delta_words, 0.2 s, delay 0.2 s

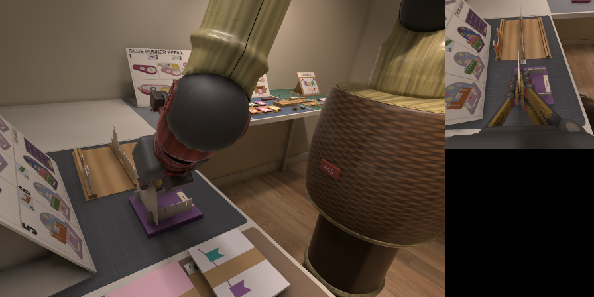R -121 266 401, -40 71 58, 82 0 57, 1. Camera 356, 3 42 91, 100 -8 0

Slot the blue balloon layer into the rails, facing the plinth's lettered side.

R down 11 away 1 close 1
